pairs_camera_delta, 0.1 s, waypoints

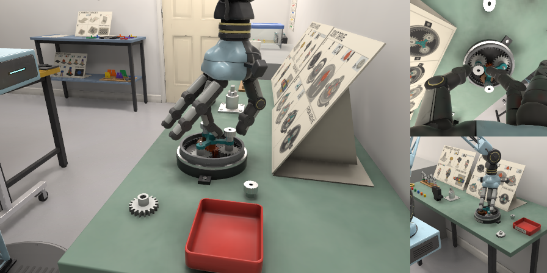R 51 -21 616, -2 92 40, -93 13 -34, 32, tips 0 -28 176, 30 125 157, 0 26 178, -30 125 157. Camera 313, 1 -92 -40

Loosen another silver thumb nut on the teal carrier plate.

position x=+0 y=+0 z=+1 rotation rx=+0.2 ry=-1.1 rz=-0.5 grip=-8 thumb thumb_x=+0 thumb_y=+5 thumb_z=+0 index index_x=+0 index_y=+0 index_z=+0 middle middle_x=+0 middle_y=-4 middle_z=+0 ring ring_x=+0 ring_y=+1 ring_z=-1
